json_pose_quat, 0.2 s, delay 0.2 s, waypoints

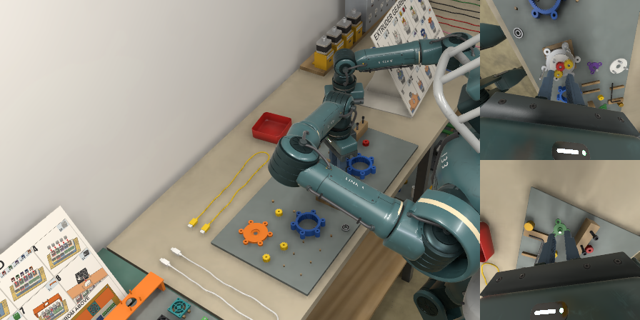R 560 -226 56, 0 0 -100, -76 -65 0, 18. L 419 9 117, 0 0 -100, 91 -41 0, 24. Base. Camera -209 940 1193, 54 -50 -68, -74 -66 -10
{"right": {"position": [0.560, -0.226, 0.056], "rotation": [0.000, -0.907, 0.420, 0.002], "gripper": 0.018}, "left": {"position": [0.419, 0.009, 0.117], "rotation": [0.001, 0.839, 0.545, -0.002], "gripper": 0.024}, "base": [0.000, 0.000, 0.000]}

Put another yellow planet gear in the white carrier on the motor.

{"right": {"rotation": [0.001, -0.910, 0.414, 0.002]}, "left": {"position": [0.442, 0.050, 0.136], "rotation": [0.000, 0.842, 0.539, -0.003]}, "base": [-0.001, 0.000, 0.000]}
